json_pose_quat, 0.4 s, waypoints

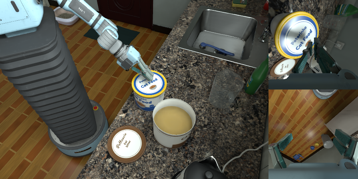R 552 -212 1126, 0 0 -100, 0 100 0, 120. L 445 501 1087, 43 58 -69, 23 67 71, 4. Camera 976 303 1713, -60 15 -78, 30 95 -6
{"right": {"position": [0.552, -0.212, 1.126], "rotation": [0.001, 0.000, -1.000, 0.000], "gripper": 0.120}, "left": {"position": [0.445, 0.501, 1.087], "rotation": [0.161, 0.194, 0.899, 0.357], "gripper": 0.004}}

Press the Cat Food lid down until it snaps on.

{"right": {"rotation": [0.000, 0.000, -1.000, 0.000]}, "left": {"position": [0.440, 0.500, 1.064], "rotation": [0.140, 0.328, 0.865, 0.353], "gripper": 0.000}}
